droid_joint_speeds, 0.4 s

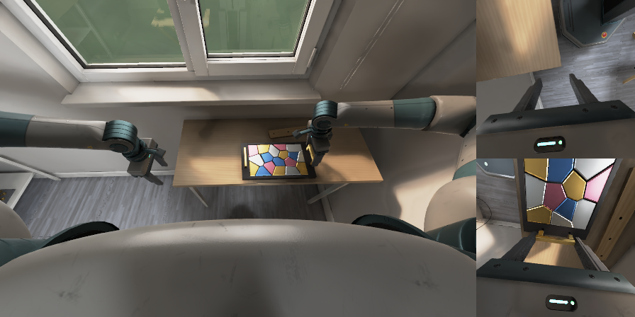R joints 78 55 -108 121 -116 84 -18, 471 -348 68, 1 -24 -97, 100 1 0, 99. L joints 90 62 -124 137 -116 67 -12, 381 310 89, 0 0 -100, -100 4 0, 72. Torso joints 794. Base. Camera 119 -1 700, 47 -1 -88, -2 -100 0

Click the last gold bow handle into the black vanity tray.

[-0.04, -0.01, -0.01, -0.03, -0.03, -0.03, 0.00, 0.31, 0.00, 0.00, 0.00, 0.00, 0.00, 0.00, 0.00, 0.44, 0.000, 0.000, 0.000, 0.000]
